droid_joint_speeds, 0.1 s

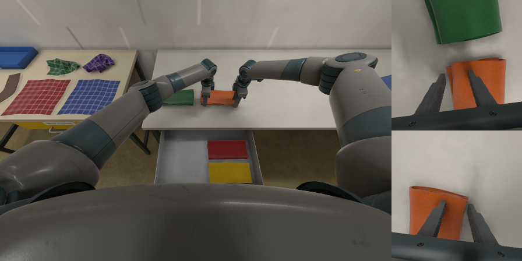R joints 79 31 -112 73 85 -58 -41, 700 -256 845, 7 -1 -100, -100 5 -7, 49. L joints 63 -4 -77 47 57 -79 -43, 711 -61 845, 7 -1 -100, 100 -5 7, 50. Torso joints 842. Base. Head 0 62. Camera 122 -2 1548, 47 0 -89, 0 -100 0

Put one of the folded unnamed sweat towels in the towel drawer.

[-0.03, -0.02, 0.00, -0.04, 0.00, 0.02, -0.02, 0.62, -0.01, -0.02, 0.00, -0.06, -0.01, 0.03, -0.03, 0.61, 0.000, 0.000, 0.000, 0.00, 0.00, 0.00]
